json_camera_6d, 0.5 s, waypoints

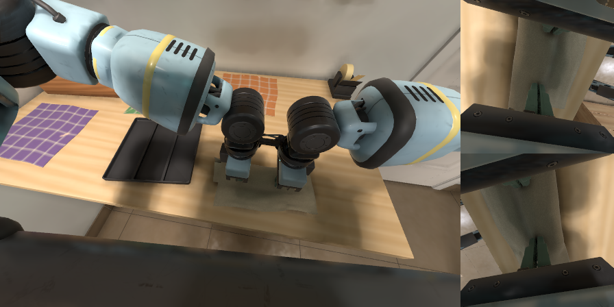R 130 75 433, 1 57 82, 18 -81 56, 4. L 25 59 444, 1 58 81, -19 80 -57, 2. Base. Head 5 55. Camera 431, 0 -57 -82
{"right": {"position": [0.130, 0.075, 0.433], "rotation": [-0.984, -0.142, 0.106, 0.177, -0.808, 0.562], "gripper": 0.004}, "left": {"position": [0.025, 0.059, 0.444], "rotation": [0.983, 0.144, -0.116, -0.185, 0.799, -0.572], "gripper": 0.002}, "base": [0.000, 0.000, 0.000], "head": [0.087, 0.961]}

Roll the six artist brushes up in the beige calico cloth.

{"right": {"position": [0.130, 0.075, 0.433], "rotation": [-0.984, -0.145, 0.101, 0.177, -0.804, 0.567], "gripper": 0.007}, "left": {"position": [0.025, 0.060, 0.445], "rotation": [0.984, 0.141, -0.111, -0.179, 0.801, -0.571], "gripper": 0.006}, "base": [0.000, 0.000, 0.000], "head": [0.087, 0.960]}
